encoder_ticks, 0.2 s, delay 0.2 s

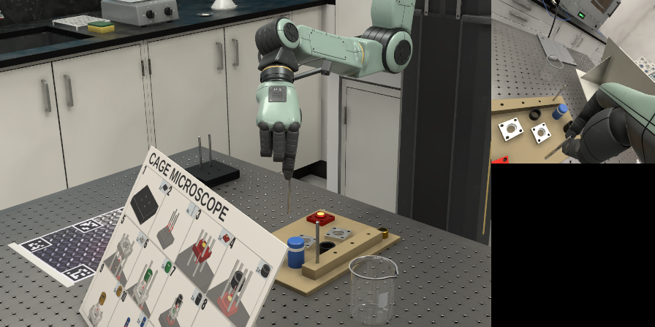R joints 2 5 104 28 -80 -43, 577 92 145, 4 4 -100, 73 68 6, 0, tips 19 46 149, 22 65 151, 8 54 76, -13 51 68. Torso joints 767. Camera 1519 1018 660, -63 -69 -36, -73 68 -3
2072,2109,3231,2364,1143,1562,0,19,46,149,22,65,151,8,54,76,-13,51,68,767

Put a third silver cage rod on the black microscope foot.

2233,2102,3240,2428,1060,1433,0,20,53,146,23,58,147,8,54,76,-13,51,68,767
